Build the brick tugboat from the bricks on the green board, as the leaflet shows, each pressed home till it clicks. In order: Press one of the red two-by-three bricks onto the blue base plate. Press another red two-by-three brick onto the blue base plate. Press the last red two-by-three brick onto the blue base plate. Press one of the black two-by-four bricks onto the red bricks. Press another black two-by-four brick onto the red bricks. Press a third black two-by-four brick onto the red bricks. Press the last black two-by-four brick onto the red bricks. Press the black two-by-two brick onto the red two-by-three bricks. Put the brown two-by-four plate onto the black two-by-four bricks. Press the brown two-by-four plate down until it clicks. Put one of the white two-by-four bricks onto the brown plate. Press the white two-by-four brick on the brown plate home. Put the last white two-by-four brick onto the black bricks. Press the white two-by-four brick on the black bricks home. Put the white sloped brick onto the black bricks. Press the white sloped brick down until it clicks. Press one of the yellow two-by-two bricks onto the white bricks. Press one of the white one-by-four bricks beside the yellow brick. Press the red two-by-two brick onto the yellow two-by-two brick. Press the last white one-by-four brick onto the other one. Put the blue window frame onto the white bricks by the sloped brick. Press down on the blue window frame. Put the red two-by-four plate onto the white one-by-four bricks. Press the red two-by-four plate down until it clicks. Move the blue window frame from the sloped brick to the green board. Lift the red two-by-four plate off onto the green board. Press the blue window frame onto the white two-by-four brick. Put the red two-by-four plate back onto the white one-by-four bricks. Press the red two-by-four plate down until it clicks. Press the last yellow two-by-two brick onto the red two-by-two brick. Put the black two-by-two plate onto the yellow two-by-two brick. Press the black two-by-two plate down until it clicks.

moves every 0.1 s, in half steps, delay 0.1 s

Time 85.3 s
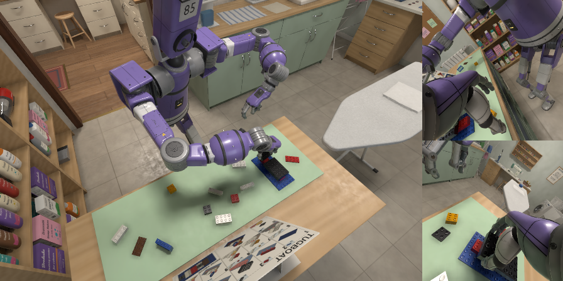C552 R558696381500600500584500553057t515511625i524583625m507583625r490542556e468643347 L546683435500600500585500553077t515499625i524407625m506407625r490460566e560632517

R504510501
hold
R500500500
hold
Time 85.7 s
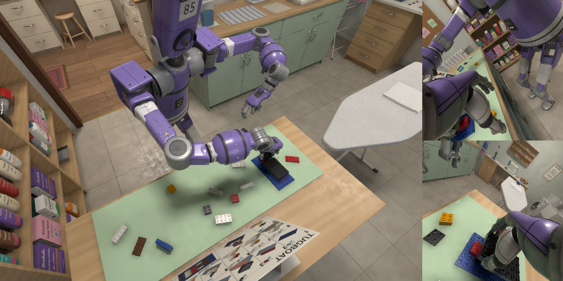C552 R559697381500600500585500553057t515511625i524583625m507583625r490542556e469644347 L546683435500600500585500552077t515499625i524407625m506407625r490460566e560632517

hold
hold
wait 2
R500506500
R500514498
